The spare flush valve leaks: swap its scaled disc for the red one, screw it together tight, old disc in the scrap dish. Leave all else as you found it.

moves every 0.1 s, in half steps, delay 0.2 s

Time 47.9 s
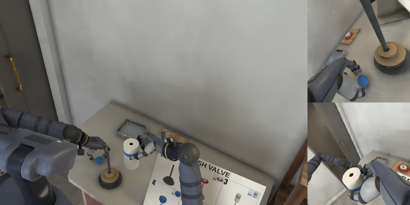C539 R490688414416553491490500599033t520514624i514578625m506545563r490543556l478541551e543736360 L444761465500600500409500459044t514483624i524424625m506424625r490458560l478460553e344691458

L506464513485500494500t501506500i500494500m500494500r500502503l500500503
L511472528473500488500r500501503
R499500503 L515474539468502485500t500504500l500500502
L517476545465502484500
L517480539463502485500l501500501
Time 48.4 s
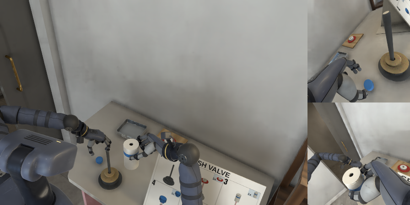C539 R490689414416553491490500599033t520514624i514578625m506545563r490543556l478541551e543736360 L446752468505599487409499460055t515488624i524418625m506418625r490460565l478461558e342689457

L514484529465502484500
L509492516477502488500
hold
L499498498
hold
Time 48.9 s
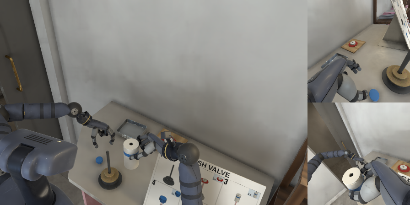C539 R490689414416553491490500599033t520514624i514578625m506545563r490543556l478541551e543736360 L450748475516591461408500462057t515489624i524417625m506417625r490460566l479461559e345691459

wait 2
Li500499500
Lt500505501i498493501m500510496
L500500500t500513501i495485501m499526484
Lt500519499i494481499m499534465
Lt500518498i494485497m501528456
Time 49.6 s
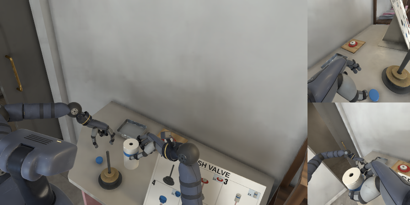C539 R490689414416553491490500599033t520514624i514578625m506545563r490543556l478541551e543736360 L449747475516591461408500461058t515490624i524416626m506419624r490460566l479461559e345691459

Li495492498m501514467
Li497496499
Lm500501495
Lm500500498
L503500484500498500500t500488502i500507502
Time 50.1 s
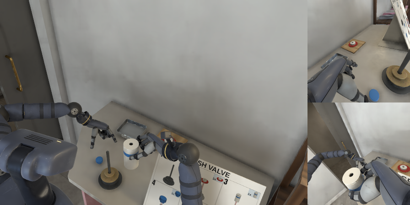C539 R490689414416553491490500599033t520514624i514578625m506545563r490543556l478541551e543736360 L449748475516591461408500461072t515512623i515394624m506457576r490460566l479461559e345691459

L510502453500494500500t500484501i500512501
L514500428500490500500t500485501i500512501e489482493
L516498419500488500500t500490499i500508499
L516500419500486500500t500495500i500509499
L516504419500484500500t500494500i500504500
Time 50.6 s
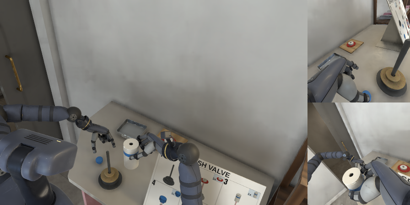C539 R490689414416553491490500599033t520514624i514578625m506545563r490543556l478541551e543736360 L451748466518591461409500458051t515498625i515408626m506457574r490460566l479461559e344690458

L513504437500486500500i500505500
L507502468500492500500t500495500i500503500
Lt500499500i500502500
Lt500495500i500505500
L501500502t500501500i500501500
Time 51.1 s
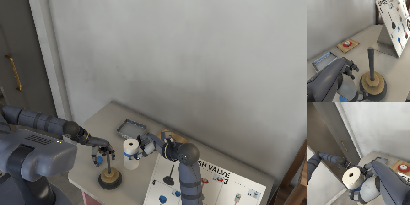C539 R490689414416553491490500599033t520514624i514578625m506545563r490543556l478541551e543736360 L455748449522591464415500447039t515490624i515416625m506457574r490460566l479461559e345688458

L504508494t500501500
L515522480i500498500
L520532470
L519532469
L517528474t500493500i500508500
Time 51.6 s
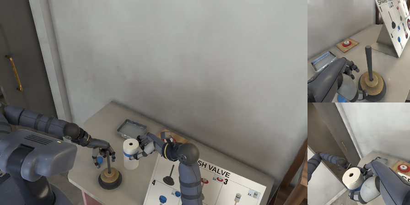C539 R490689414416553491490500599033t520514624i514578625m506545563r490543556l478541551e543736360 L456751447522591464415500447037t515489624i515418625m506457574r490460566l479461559e346689459

L511520482t500498500i500502500
L506512487t500492500i500507500m500500499r500500499l500500499
Lt500496500i500505500m501500500r500499500l500500501
Lm500500501l500500501
L500500500t500501500i500501500m500500501l500500501
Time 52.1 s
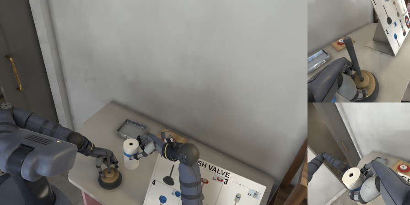C539 R490689414416553491490500599033t520514624i514578625m506545563r490543556l478541551e543736360 L460757441522591464415500447032t515485624i515421625m506457574r490460566l479461559e352693462

L500498500t500494499i500507499m500500499r500500499l500500499
L500494500t501487498i501513498m500500497r500500497l501500497
L500486500t501482496i502517496
L500476500t501483497m500500497r500500497l501499497
L500462500t501481496i502518496m500500497r500500497l501500497e497472497
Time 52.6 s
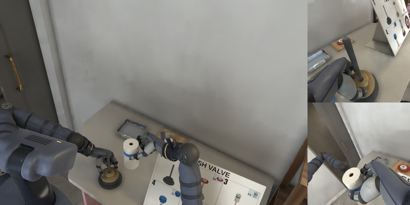C539 R490689414416553491490500599033t520514624i514578625m506545563r490543556l478541551e543736360 L460757441522591464415500447026t515482624i515426625m506457573r490459564l479461558e352693463

L500446500m500500497
L500432500m500500497r500500497l500500498
L500422500m500500497r500500497l500500498
L500414500
L499408498m500500497r500499497l500499498
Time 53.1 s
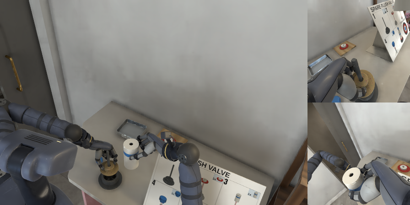C539 R490689414416553491490500599033t520514624i514578625m506545563r490543556l478541551e543736360 L460743441522591464415500447025t515481624i515426625m506456568r490460560l479461554e351686461

L499400498
L500394500t501482497m500500497e496454487
L505406515498494501500
L512440544498482501500m500499498r499499499l500499499
L519480572499476503500
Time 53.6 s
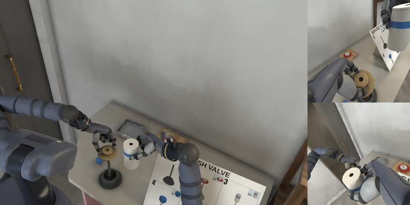C539 R490689414416553491490500599033t520514624i514578625m506545563r490543556l478541551e543736360 L460716441523591465415500447025t515481624i515426625m506456564r490459557l479460552e348676458

L522510587501478502500
L521532590500482500500
L518542589500482500500e521510512
L517546585500484500500e523508512
L517546583502484499500
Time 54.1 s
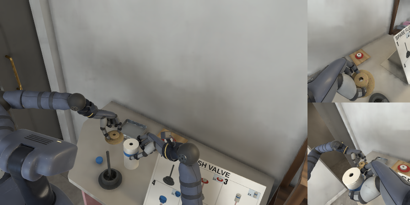C539 R490689414416553491490500599033t520514624i514578625m506545563r490543556l478541551e543736360 L465714460527591468426499433026t515481624i515426625m506455563r490458556l478459551e352674460

L517550585502484499500
L517552585502484499500
L517552583502484499500
L516552581502484499500e537518515
L518552582502484499500e540514514
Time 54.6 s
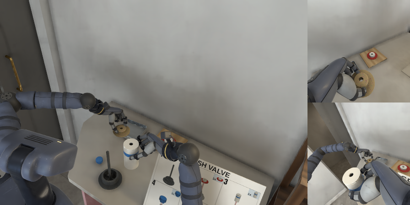C539 R490689414416553491490500599033t520514624i514578625m506545563r490543556l478541551e543736360 L471729486532591473438498422026t515481624i515426625m506455563r490458556l478459551e360678464

L518550582502484499500
L520552582502482499500
L522552581502480499500
L520552575502476499500
L519554565501472497500e553522508
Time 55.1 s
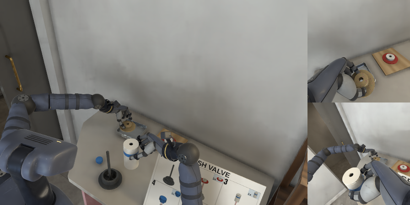C539 R490689414416553491490500599033t520514624i514578625m506545563r490543556l478541551e543736360 L476743508536591478451499413026t515481624i515426625m506455563r490458556l478459551e371684468

L515546548501474497500e541516503
L507524523e521508501
hold
hold
hold
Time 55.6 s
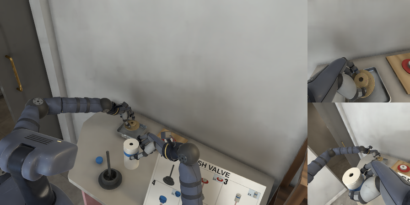C539 R490689414416553491490500599033t520514624i514578625m506545563r490543556l478541551e543736360 L480754521540591485467499406026t515481624i515426625m506455563r490458556l478459551e383690469

hold
L501522497
L501542496
L501546496
L499536496502498499500
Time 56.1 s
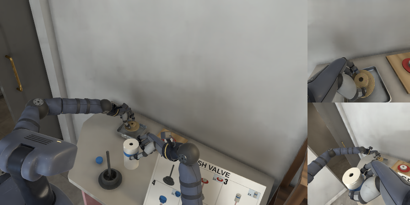C539 R490689414416553491490500599033t520514624i514578625m506545563r490543556l478541551e543736360 L480757521540591486467500406026t515481624i515426625m506455563r490458556l478459551e383690469

L499526498
L499518498500500500500t501487498i502514498r500499499
Lt500495499i500505499r500499500
Lt500501500i500499500r500501500
Lt500502500i500498500r500501500
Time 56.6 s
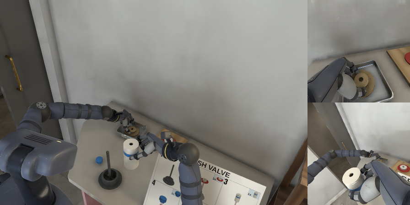C539 R490689414416553491490500599033t520514624i514578625m506545563r490543556l478541551e543736360 L480765520540591486467500406026t515482624i515426625m506455563r490458556l478459551e385695470

Lt500503500i500497500
Lt500504500i500496500
Lt500511500i500489500m500501505r500501502l500500503
Li500489500m500502507r500501506l500501503
Lm500502508r500501505l501502506
Lm500500506
